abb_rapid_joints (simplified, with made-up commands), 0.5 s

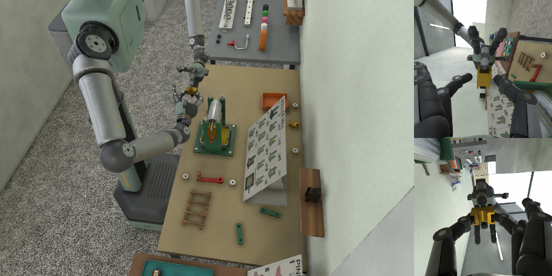R joints 50 59 -108 114 11 36 -48, 331 -17 328, 0 100 0, -100 0 2, 23, tips 0 -21 144, 23 78 145, 0 19 146, -23 77 145. L joints 57 56 -118 114 19 35 44, 330 9 329, -1 -100 1, -1 -1 -100, 40, tips 0 30 145, 23 -101 131, 0 -28 147, -23 -95 135. Torso joints 920. Base. Camera 595 -995 1277, -13 61 -78, 99 15 -5
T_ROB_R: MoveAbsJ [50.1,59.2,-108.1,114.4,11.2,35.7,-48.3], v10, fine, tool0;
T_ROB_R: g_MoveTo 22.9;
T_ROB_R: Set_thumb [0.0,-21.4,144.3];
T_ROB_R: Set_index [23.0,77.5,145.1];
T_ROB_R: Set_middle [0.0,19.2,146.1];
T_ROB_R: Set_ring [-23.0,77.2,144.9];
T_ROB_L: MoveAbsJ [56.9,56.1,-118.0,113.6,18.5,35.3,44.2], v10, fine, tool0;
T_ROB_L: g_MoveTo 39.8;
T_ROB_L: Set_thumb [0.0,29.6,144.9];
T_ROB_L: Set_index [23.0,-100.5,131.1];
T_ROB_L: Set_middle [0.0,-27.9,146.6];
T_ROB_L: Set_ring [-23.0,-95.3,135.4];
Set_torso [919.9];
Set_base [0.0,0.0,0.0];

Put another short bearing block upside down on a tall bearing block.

T_ROB_R: g_MoveTo 8.3;
T_ROB_R: Set_thumb [0.0,-5.5,138.4];
T_ROB_R: Set_index [23.0,78.3,145.2];
T_ROB_R: Set_middle [0.0,-4.2,136.8];
T_ROB_R: Set_ring [-23.0,77.3,144.8];
T_ROB_L: g_MoveTo 26.7;
T_ROB_L: Set_thumb [0.0,25.0,144.9];
T_ROB_L: Set_index [23.0,-102.5,129.1];
T_ROB_L: Set_middle [0.0,-23.4,146.6];
T_ROB_L: Set_ring [-23.0,-102.3,129.4];
